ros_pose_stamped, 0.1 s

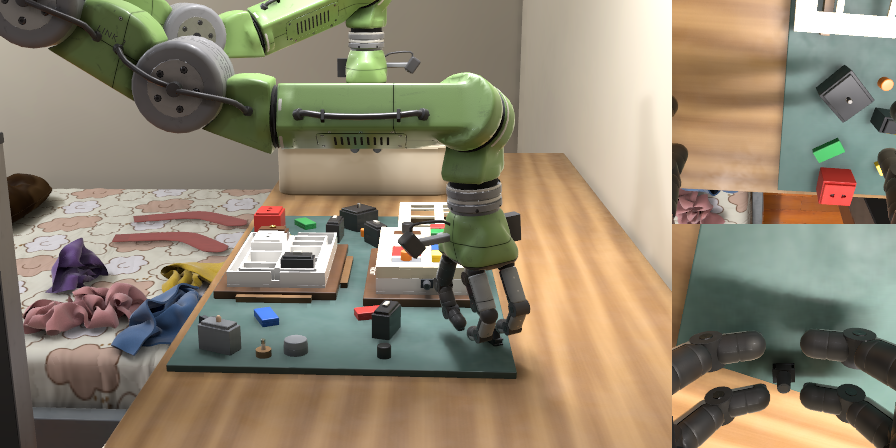R 610 -197 25, 8 3 -100, -38 92 0, 18, tips 18 -17 130, 18 17 130, -18 17 131, -18 -17 130. L 472 381 150, 0 0 -100, 0 -100 0, 126, tips 18 74 147, 18 -74 147, -18 -74 147, -18 74 147. Base. Camera 495 -1186 430, -5 96 -27, 100 5 -2
right_pose: {position: {x: 0.6096, y: -0.1969, z: 0.0251}, orientation: {x: -0.194, y: 0.980, z: 0.009, w: 0.040}}
right_gripper: {position: 0.0183}
right_thumb: {thumb_x: 0.0184, thumb_y: -0.0172, thumb_z: 0.1300}
right_index: {index_x: 0.0184, index_y: 0.0171, index_z: 0.1304}
right_middle: {middle_x: -0.0184, middle_y: 0.0171, middle_z: 0.1305}
right_ring: {ring_x: -0.0184, ring_y: -0.0169, ring_z: 0.1303}
left_pose: {position: {x: 0.4716, y: 0.3806, z: 0.1496}, orientation: {x: -1.000, y: 0.000, z: 0.002, w: 0.001}}
left_gripper: {position: 0.1261}
left_thumb: {thumb_x: 0.0184, thumb_y: 0.0740, thumb_z: 0.1466}
left_index: {index_x: 0.0184, index_y: -0.0741, index_z: 0.1465}
left_middle: {middle_x: -0.0184, middle_y: -0.0741, middle_z: 0.1465}
left_ring: {ring_x: -0.0184, ring_y: 0.0741, ring_z: 0.1465}
base: {forward: 0.0000, left: 0.0000, turn_left: 0.000}

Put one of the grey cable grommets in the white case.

right_pose: {position: {x: 0.6097, y: -0.1965, z: 0.0162}, orientation: {x: -0.193, y: 0.980, z: 0.008, w: 0.042}}
right_gripper: {position: 0.0154}
right_thumb: {thumb_x: 0.0184, thumb_y: -0.0166, thumb_z: 0.1301}
right_index: {index_x: 0.0184, index_y: 0.0141, index_z: 0.1294}
right_middle: {middle_x: -0.0184, middle_y: 0.0141, middle_z: 0.1295}
right_ring: {ring_x: -0.0184, ring_y: -0.0138, ring_z: 0.1293}
left_pose: {position: {x: 0.4718, y: 0.3805, z: 0.1495}, orientation: {x: -1.000, y: 0.000, z: 0.002, w: 0.001}}
base: {forward: -0.0001, left: 0.0000, turn_left: 0.000}
